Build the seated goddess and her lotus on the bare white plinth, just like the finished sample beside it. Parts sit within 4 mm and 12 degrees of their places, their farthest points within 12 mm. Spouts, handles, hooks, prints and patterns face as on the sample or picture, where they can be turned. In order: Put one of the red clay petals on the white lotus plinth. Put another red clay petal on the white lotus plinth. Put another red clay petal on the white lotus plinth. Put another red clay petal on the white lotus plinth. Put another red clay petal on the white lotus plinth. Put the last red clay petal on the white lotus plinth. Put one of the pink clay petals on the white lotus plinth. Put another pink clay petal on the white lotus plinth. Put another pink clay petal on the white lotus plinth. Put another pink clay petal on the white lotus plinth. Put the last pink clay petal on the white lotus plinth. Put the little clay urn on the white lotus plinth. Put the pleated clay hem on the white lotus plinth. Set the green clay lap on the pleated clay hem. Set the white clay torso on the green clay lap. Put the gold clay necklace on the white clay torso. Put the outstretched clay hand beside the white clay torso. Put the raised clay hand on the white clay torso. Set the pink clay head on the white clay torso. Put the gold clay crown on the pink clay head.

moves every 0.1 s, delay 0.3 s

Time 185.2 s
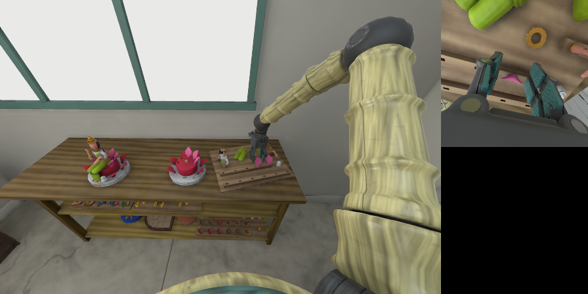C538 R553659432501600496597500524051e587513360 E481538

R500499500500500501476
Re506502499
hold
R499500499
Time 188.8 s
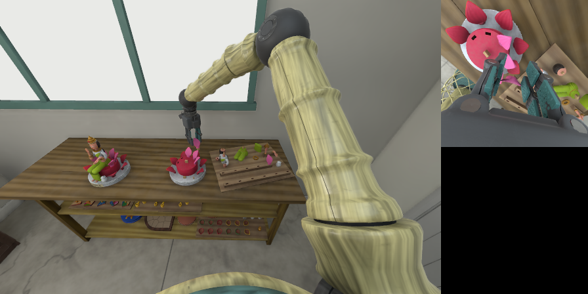C538 R459628434503600497579500561037e535509363 E481538

R476519501500497501500
R486517501
R492514500501499500500
R496510500501499500500
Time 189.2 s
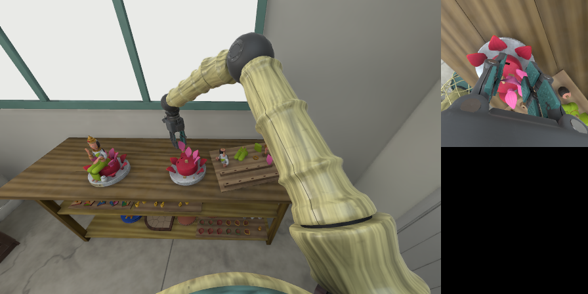C538 R439635434503600497573500568037e518520365 E481538

R497508500
R499504500
hold
hold
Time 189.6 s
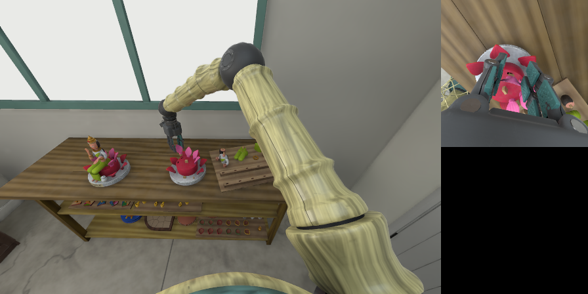C538 R435641435503600498572500569037e514525366 E481538

hold
hold
hold
hold
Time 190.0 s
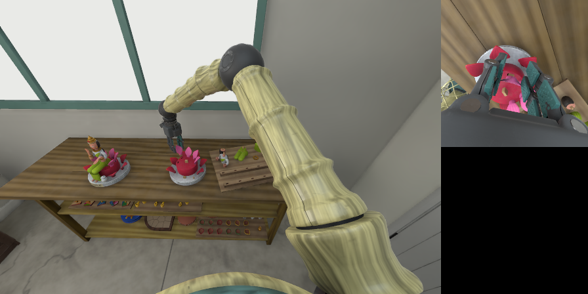C538 R435641434502600498572500569037e513525367 E481538

R501500500
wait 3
R500500499
R501502497499500501500
R502503496
R503503496499501501500
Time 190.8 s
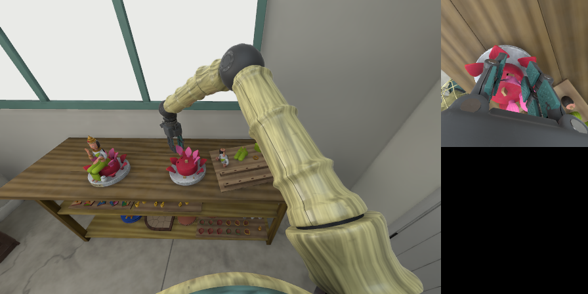C538 R435641435502600498572500569037e514525367 E481538

R502504497
R500505499
R499506500
R499505500
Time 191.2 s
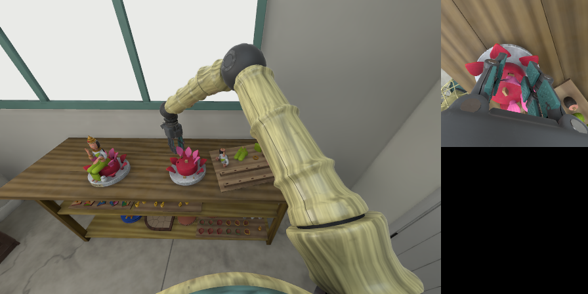C538 R436643433501600497573502568037e515525367 E481538

R500506499
R500507500
R500508500
R500509500
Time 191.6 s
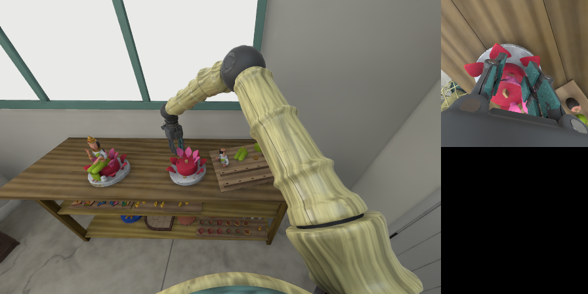C538 R436644433501600496573502568037e515526368 E481538

R500510500
R500510500e503506504
R500510500e503506504
R500510500500500501500e501504502
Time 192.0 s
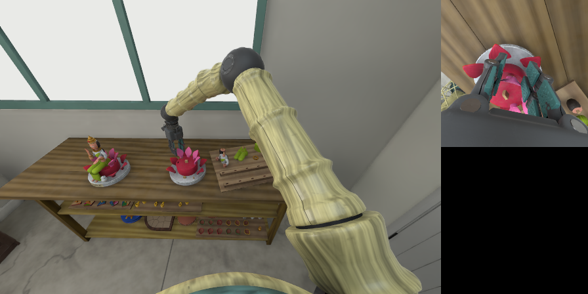C538 R436646433501600496573502568037e514528368 E481538

Re500503501
R500500500500500500500
hold
hold
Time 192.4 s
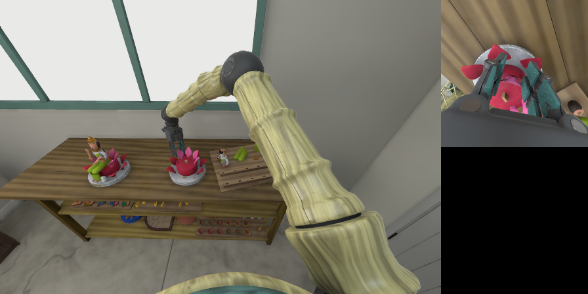C538 R436648434501600495573502568037e514529369 E481538

hold
hold
hold
R500500499501500500510
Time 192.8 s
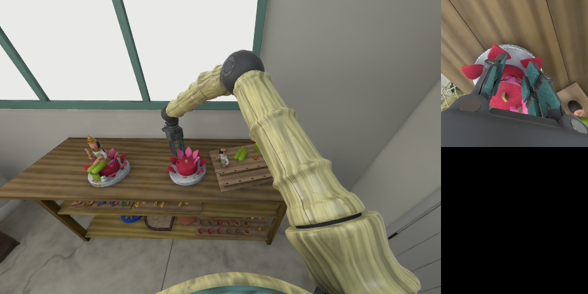C538 R436648433501600495573502568037e515529369 E481538

R500500499501500500507
hold
R500500500
R500496500
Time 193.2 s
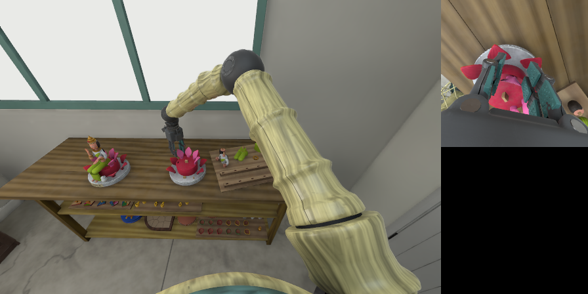C538 R436648433501600496573502568047e514528368 E481538

R501485500
R507475500500501500507
R522472500500502500500
R539475500500504500500e535475497
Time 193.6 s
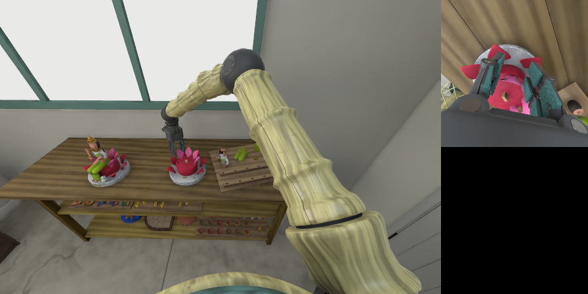C538 R437645433501600496573502568044e515527367 E481538

R553486500499506500500
R561496501499507500500
R563501501500507500500
R563501501500507499500
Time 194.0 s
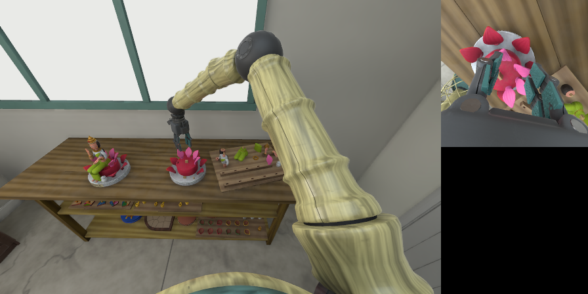C538 R449636433501600496576502565051e524519366 E481538

R564502500499507499500e543490496
R564504501499507499500e544493496
R564507501500507499500e541494495
R562507501500506499500
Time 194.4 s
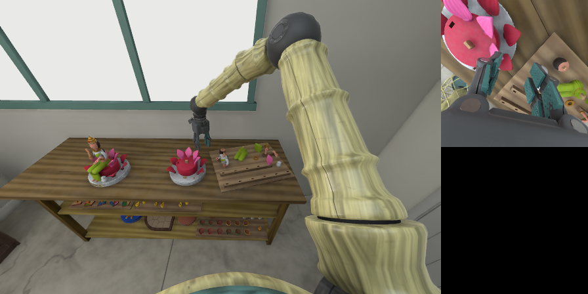C538 R480636434501600496583502555051e547510364 E481538

R562506500500506499500
R562506500499507499500
R563506501500507499500e539500493
R563507501500507499500
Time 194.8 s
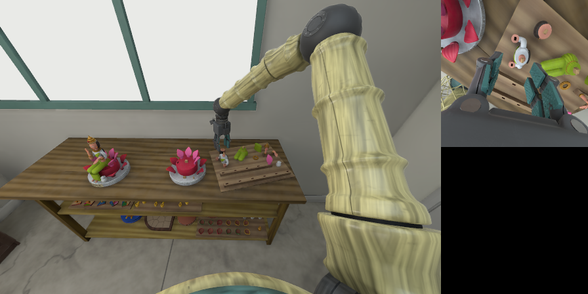C538 R507639435501600496588501547051e565507361 E481538

R563506500500507499500
R561506500500507499500
R559506500499506499500e535505492
R556506501499506499500e534506492
